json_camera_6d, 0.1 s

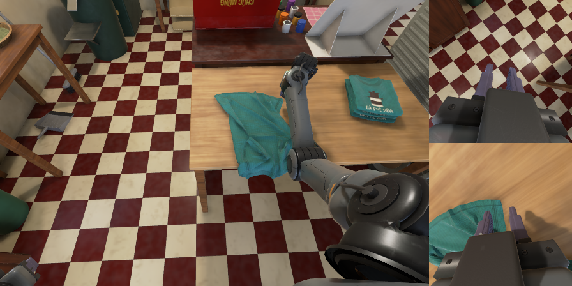R 324 -219 911, 6 25 97, 92 37 -15, 33. L -449 301 477, -44 12 89, 69 -58 43, 28. Base. Head -52 58. Camera 1506, 0 -53 -85
{"right": {"position": [0.324, -0.219, 0.911], "rotation": [0.396, -0.894, 0.208, 0.916, 0.371, -0.153], "gripper": 0.033}, "left": {"position": [-0.449, 0.301, 0.477], "rotation": [-0.572, -0.802, -0.173, 0.691, -0.584, 0.425], "gripper": 0.028}, "base": [0.000, 0.000, 0.000], "head": [-0.908, 1.011]}

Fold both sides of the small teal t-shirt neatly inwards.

{"right": {"position": [0.313, -0.219, 0.922], "rotation": [0.408, -0.864, 0.296, 0.912, 0.370, -0.178], "gripper": 0.033}, "left": {"position": [-0.449, 0.301, 0.477], "rotation": [-0.572, -0.802, -0.173, 0.691, -0.584, 0.425], "gripper": 0.028}, "base": [0.000, 0.000, 0.000], "head": [-0.908, 1.011]}
